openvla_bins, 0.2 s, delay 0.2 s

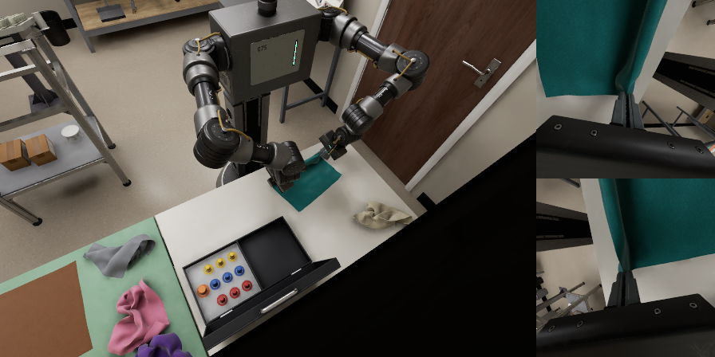R 27 8 1110, -17 15 98, 54 84 -3, 2. L 232 -111 1194, -29 25 93, -57 -82 4, 2. Base. Camera 1835, 5 -54 -84

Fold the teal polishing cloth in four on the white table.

131 136 133 130 118 128 0 133 139 133 135 123 131 0 128 128 128
